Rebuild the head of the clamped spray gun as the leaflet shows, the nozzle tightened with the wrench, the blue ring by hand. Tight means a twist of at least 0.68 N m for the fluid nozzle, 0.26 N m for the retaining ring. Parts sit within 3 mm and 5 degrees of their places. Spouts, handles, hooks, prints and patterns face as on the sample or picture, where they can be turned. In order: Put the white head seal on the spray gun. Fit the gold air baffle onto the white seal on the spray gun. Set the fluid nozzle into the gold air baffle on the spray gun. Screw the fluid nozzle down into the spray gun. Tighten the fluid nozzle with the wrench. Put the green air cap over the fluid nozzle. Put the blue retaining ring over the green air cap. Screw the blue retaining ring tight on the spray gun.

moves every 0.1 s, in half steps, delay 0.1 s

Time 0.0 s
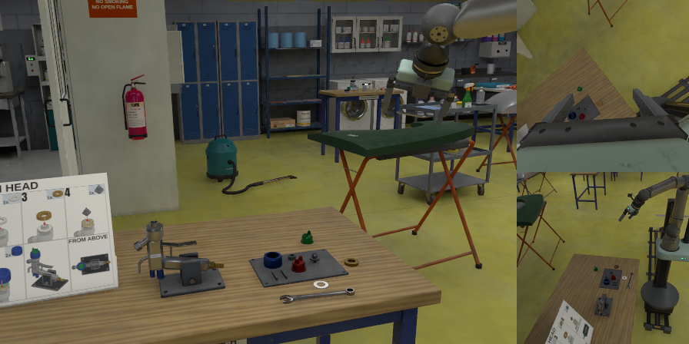C515 R587540511498583556594521472110e662488427

hold
R500496500
R500484500e500482500
R500466500e500464500
R500454500e500456500
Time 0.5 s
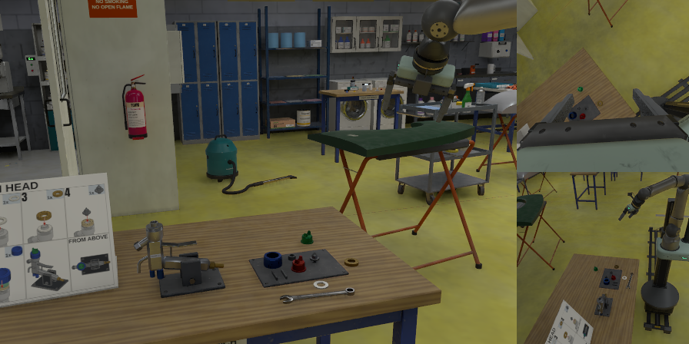C515 R587537511498583555594521472110e662486427

R500448500e500458500
R500452500e500460500
R500460500e500460500
R500462500e500460500
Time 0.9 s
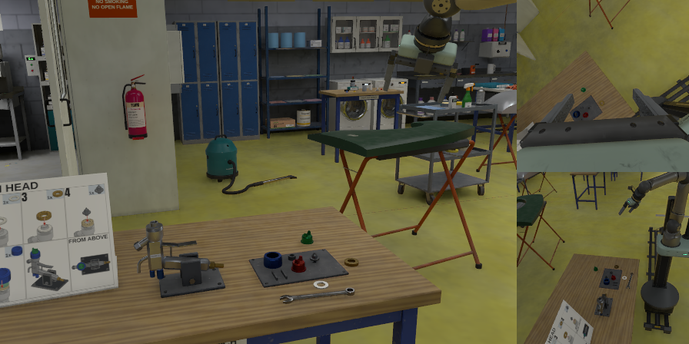C515 R587526511498583555594521472110e662477427

R500462500e500460500
R500468500e500460500
R500482500e500468500
hold
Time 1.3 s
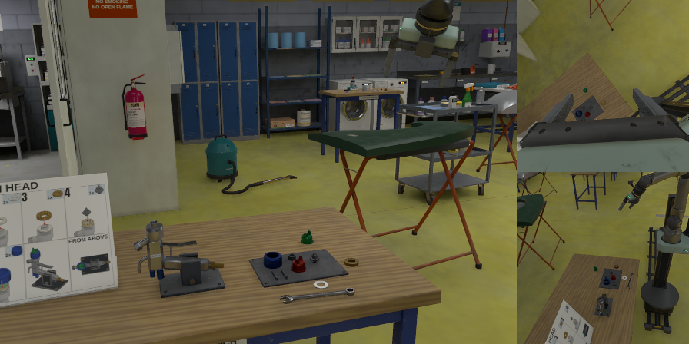C515 R587519511498583556594522472110e662468427

hold
hold
hold
hold
B504500495
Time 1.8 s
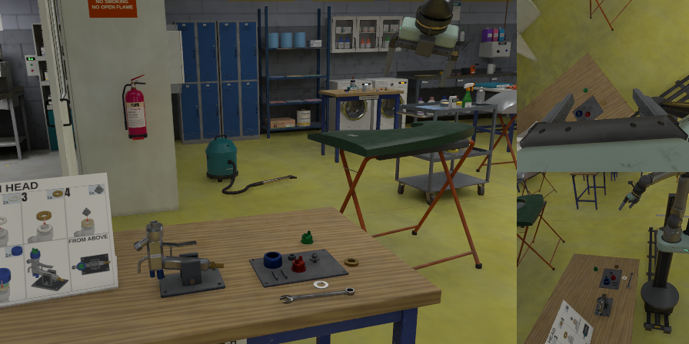C515 R587519511498583555594521472110e662466427

B516500481
B530500464
B543501450
B551503441
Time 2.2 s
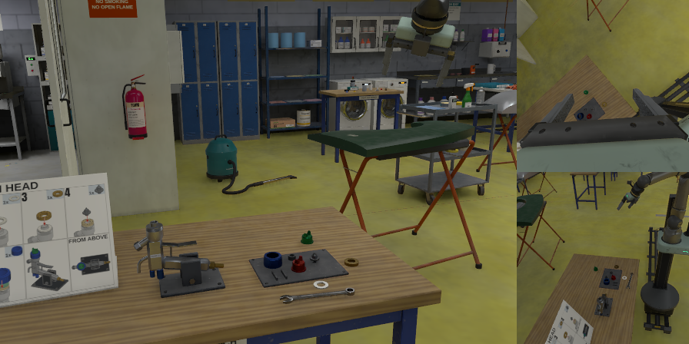C515 R585519514501583556592522467110e656466425

B553505437
R497500500 B549507441
B540508450
B523506464
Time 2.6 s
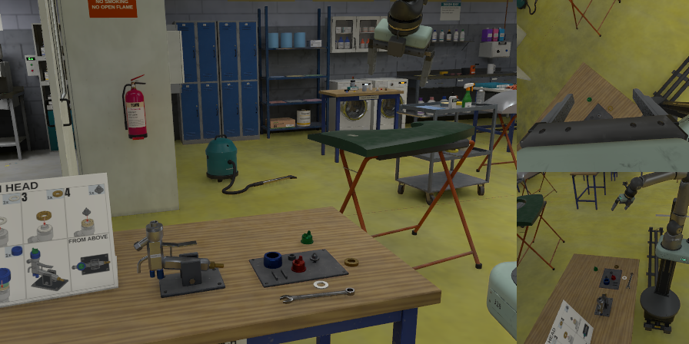C515 R579519520511583554584521450110e633466420

B506502482
hold
hold
hold
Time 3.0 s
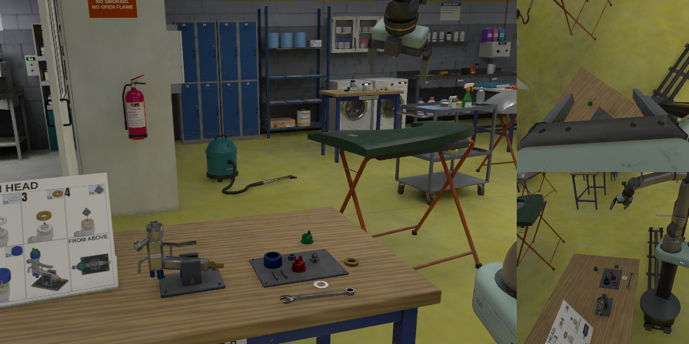C515 R581519522515583553580522444110e626466419

hold
hold
R497502500
R491508498499502504500
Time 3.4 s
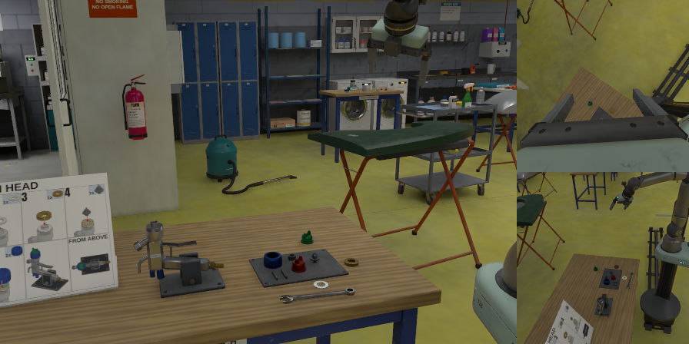C515 R580519522515583554580521445110e627466419

R483518495496506510500
R470530492494510516500
R455544490491516522500
R447554485489522528500
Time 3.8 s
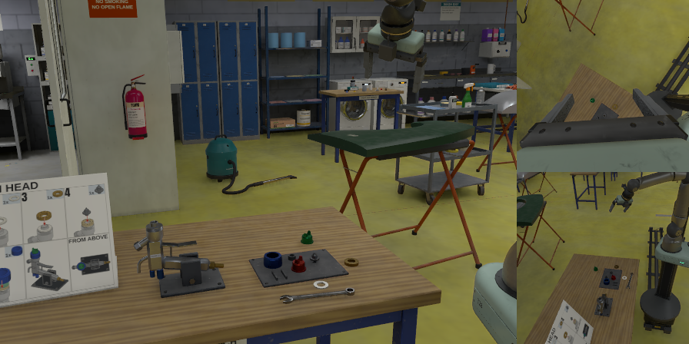C515 R576523521511586551576526440110e625466420

R439564481486526533500
R433572476482532538500
R425578470478540542500
R421584465473550546500
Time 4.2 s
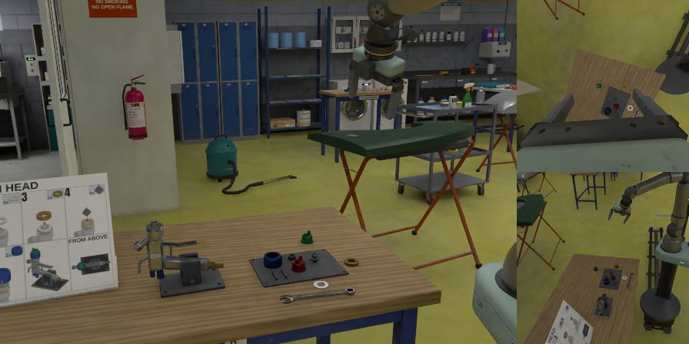C515 R565535518500591542558534426110e621466425

R420586461466558547500
R421586459462564546500
R424582459459572546500e474506544
R427580456452582545500e483508552
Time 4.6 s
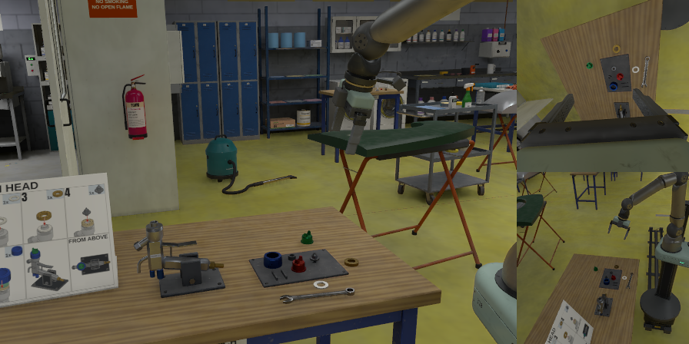C515 R545556508479595522504524403110e613466432

R424584454442600550500e484512563
R427578462439604545500e485514565
R442562469440600538500e489516560
R453556474440600532500e494516558
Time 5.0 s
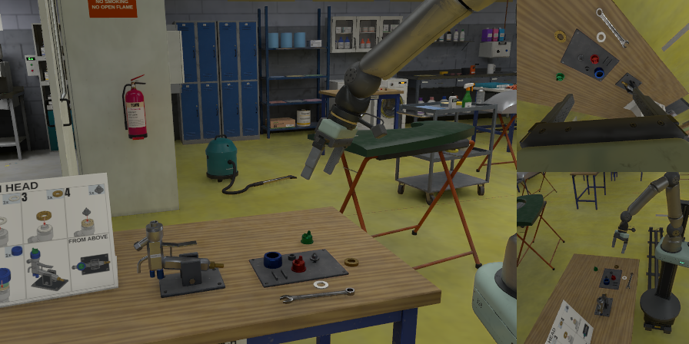C515 R530573500458590508440479423110e609469444

R462552482438600528500e498518560
R471548488439600523500e505520561
R481544491440600519500e509522559
R493540493443598516500e512522556
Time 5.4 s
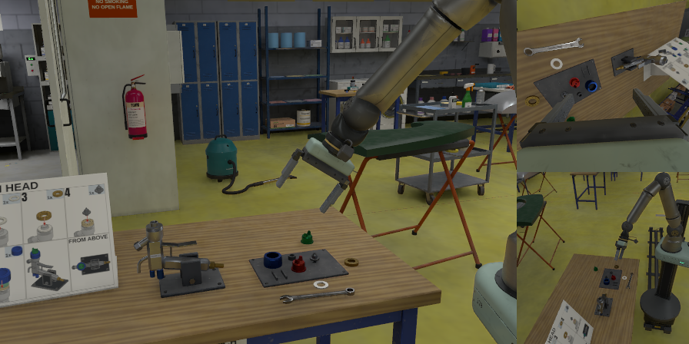C515 R521585495444583506417444502110e609473458

R501538493446594513500e516524554
R509536492448588510500e519524551
R517534493451582507500e520524547
R521530489456576504500e519522541
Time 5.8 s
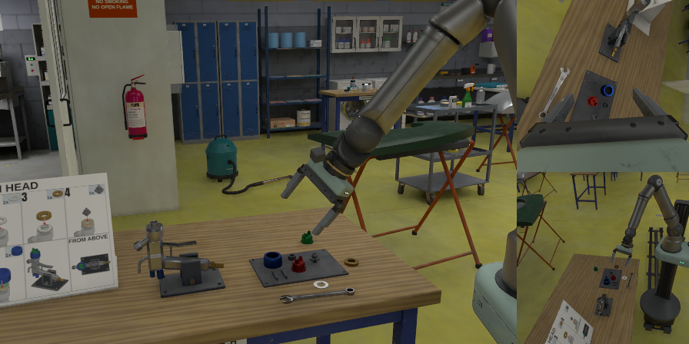C515 R521594494443581513453455576110e612478469

R525526487459570501500e519520536
R526522486465562501500e519520530
R525520487470554500500e517518526
R523516486474544499500e514516520
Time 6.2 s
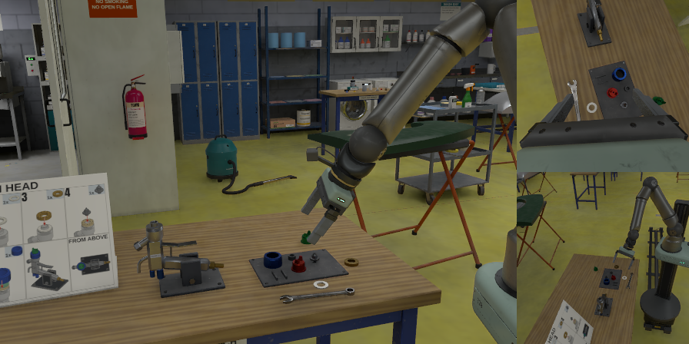C515 R525599492449584517498480598110e616482478

R519512488480536498500e512512516
R515508489486526498500e508510512
R509506492490518499500e506506508
R505504497e502504504
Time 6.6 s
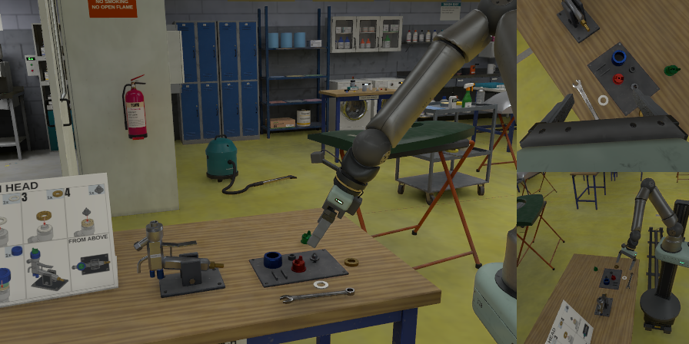C515 R530602488455588517532498595110e619485481

R501502499499502499500e501502501
R500500500
hold
hold
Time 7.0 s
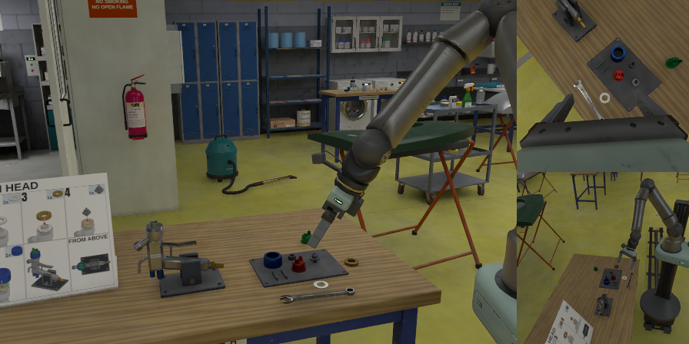C515 R531603488456588517536500593110e620486482

R500506500500506500460
R501514501500516500460
R501528501501530501460
R500536503501540501480
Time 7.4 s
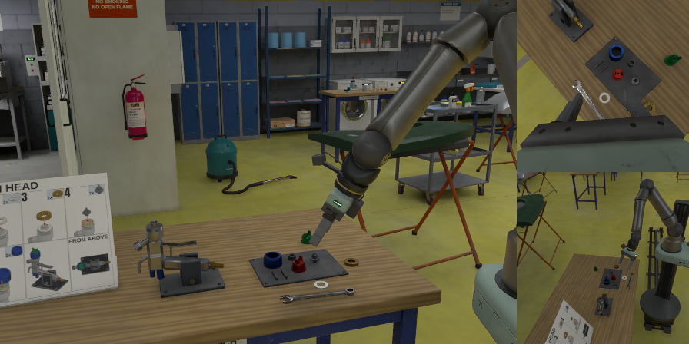C515 R531604488457588519541500591070e619487483

R499540504501546501500e462550552
R503544503501550501500
R504546501501550501500
R504544501501550501500
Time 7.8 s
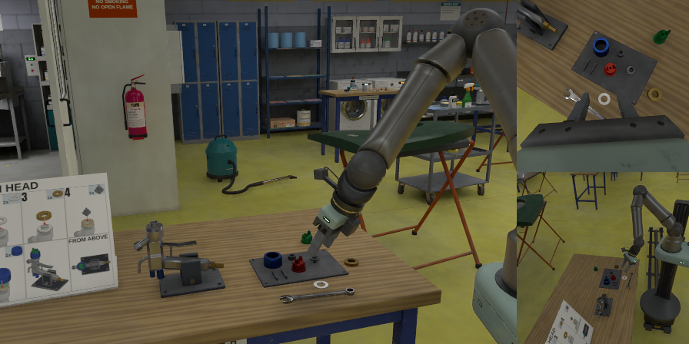C515 R532613489466588533570500572050e610497494

R503542503501548501500e443550525
R504538501501546501500e446550522
R503528500503534500500
R503518500501520499500
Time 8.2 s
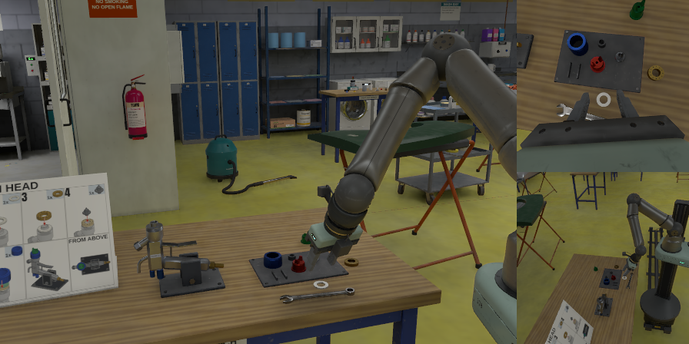C515 R532623489479587545591500542050e598508500

R503510500500510500500
R500502500
hold
hold
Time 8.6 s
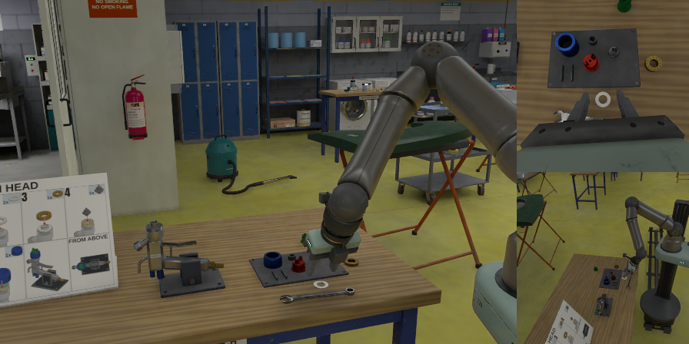C515 R533625489484587547595500533050e594511500

hold
R497514500
R496528502
R499530501
R500524500
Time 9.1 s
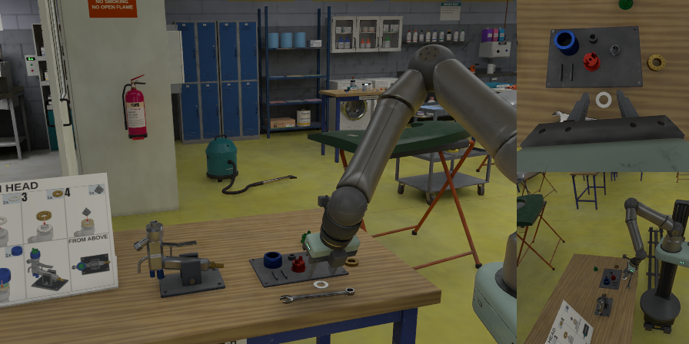C515 R532628489484587547595500533050e592513501

R500516500
R500512500
hold
R500502500
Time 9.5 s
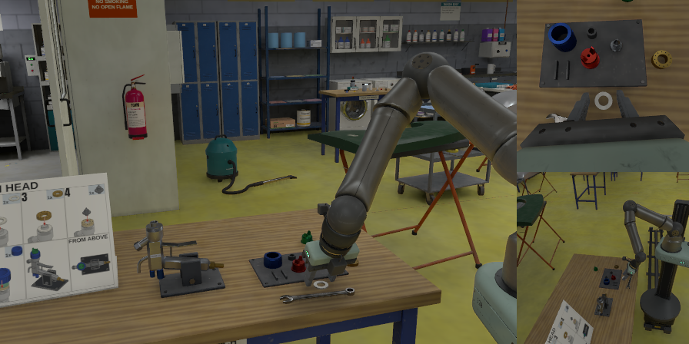C515 R532632490484587547594500533050e591517503

hold
hold
R500502500
R500504500
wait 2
R500502500
R500500500500500500482
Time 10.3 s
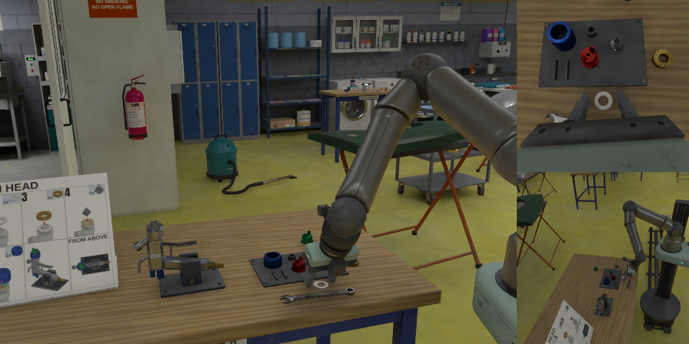C515 R532633489484587547594500533050e590517503

hold
hold
hold
hold
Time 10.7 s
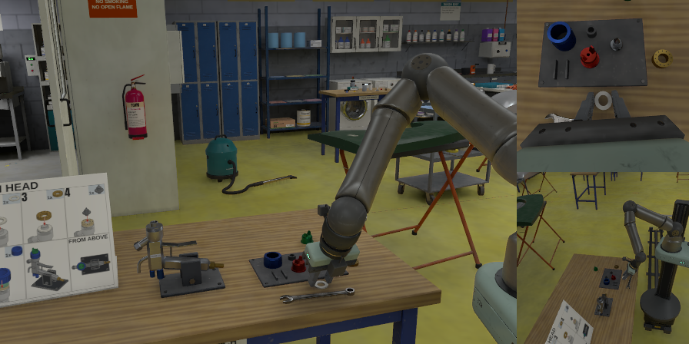C515 R532632489484587547594500533032e590517503

hold
R496486499e507492498
R487468499500496500500e512480492
R462450498500488500500
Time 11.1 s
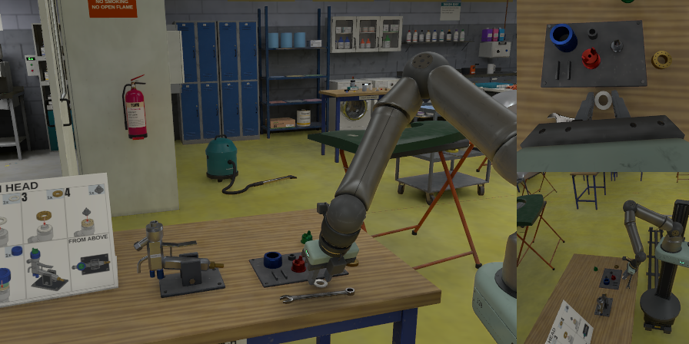C515 R531630489483587547594500533032e591516502

R435440498500480500500
R416440495500476500500
R408446496500474500500e486484482
R403448494500472500500e484494488
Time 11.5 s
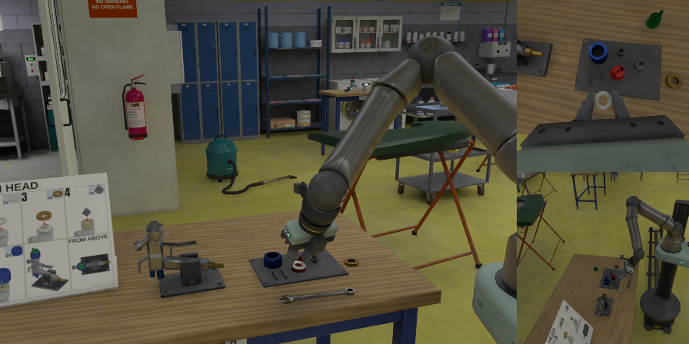C515 R516618489477587544588500547032e591508497

R403448494500470500500e481494488
R406446494500470500500e480498490
R406448494499472501500e478504491
R406448494499472501500e474510493
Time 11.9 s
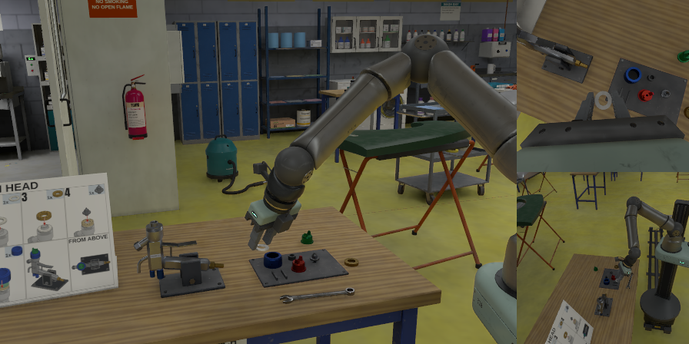C515 R495606487468587537575500566032e586507494

R405448493501470501500e470516495
R406448494501470501500e466520496
R408448496500472500500e463524497
R406448494500472500500e458528493
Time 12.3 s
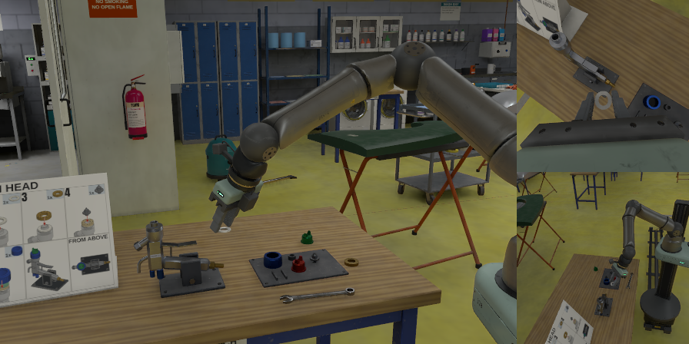C515 R476596486461587530561500579032e579511493

R405450493499470501500e454534491
R407452493500470503500e450536487
R413458495501474501500e449536482
R437480495501480501500
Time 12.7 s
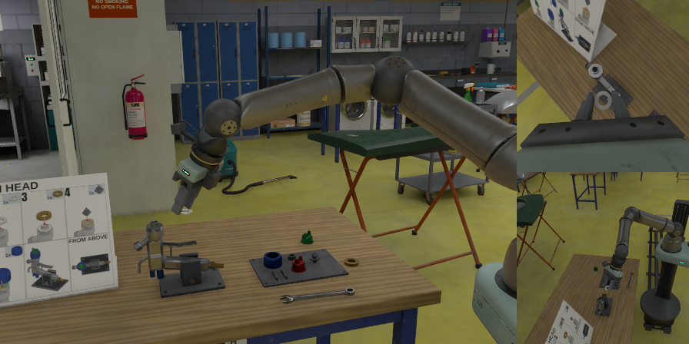C515 R453583485455587519540500592032e569518491

R464500498501488501500
R486506501
hold
hold
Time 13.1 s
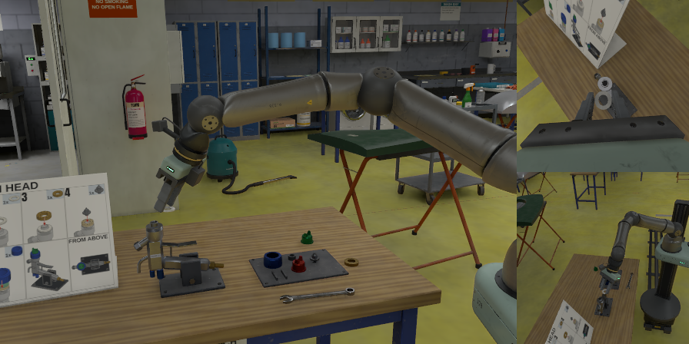C515 R446582484453587516533500594032e562523489

hold
hold
hold
hold
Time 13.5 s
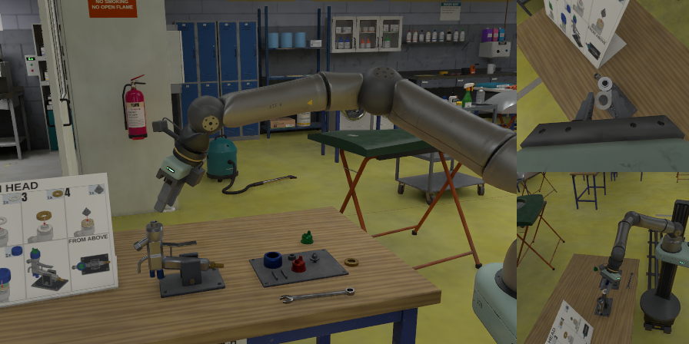C515 R446582484453587517533500594032e563523489

hold
hold
R492506503
R482514508
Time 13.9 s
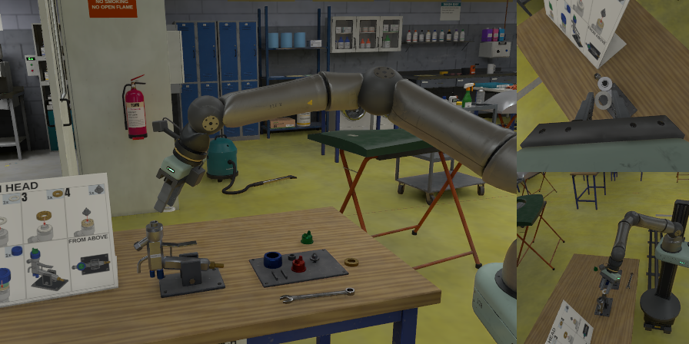C515 R446582484453587517533500594032e563523489

R471524514
R464528519
R468524517
R478518510
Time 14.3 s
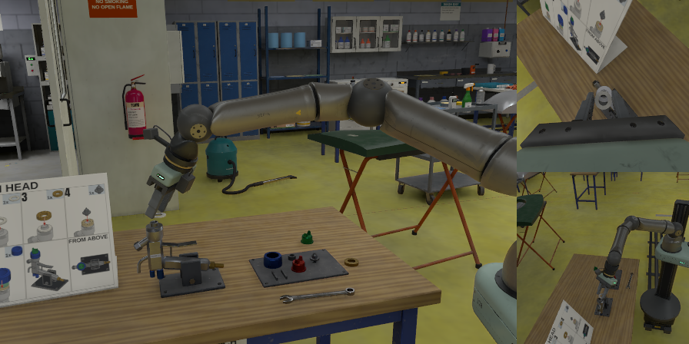C515 R439588488453587516533500594032e557529487

R489508503
hold
hold
hold
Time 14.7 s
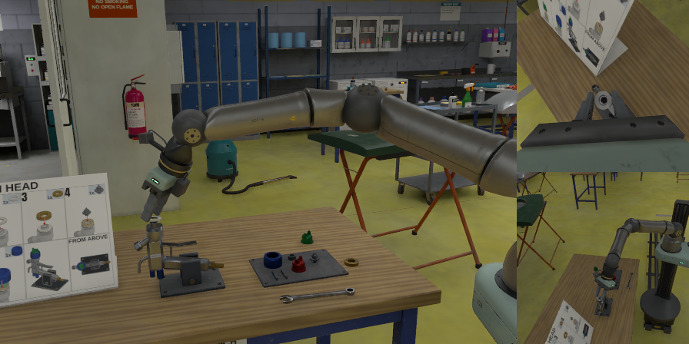C515 R437589489453587517533500594032e555532485

hold
R500504503
R500510503
R501512501
